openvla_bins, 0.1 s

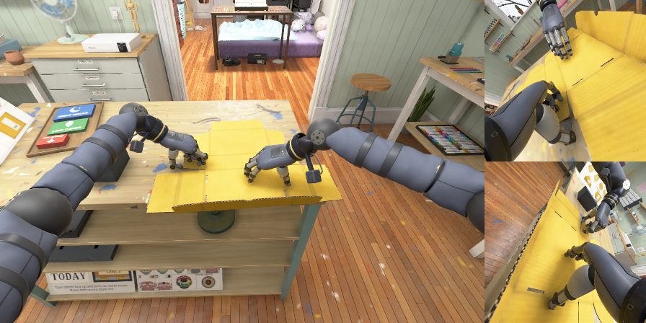R 76 55 668, 0 60 80, -99 -12 9, 96, tips 15 -11 123, 21 99 126, 3 106 125, -13 106 122, -28 104 102. L -164 21 726, 8 74 67, -99 14 -3, 28, tips 16 -17 107, 16 -76 108, 6 -44 75, -10 -40 66, -21 -39 60. Base. Head -1 42. Camera 500, 0 -75 -66

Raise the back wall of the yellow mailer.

128 128 128 128 128 128 252 128 128 128 128 128 128 128 128 128 128 128 128 128 128 128 132 128 128 129 127 127 74 128 128 128 128 128 128 128 128 128 128 128 128 128 128 128 128 128 128 128 128
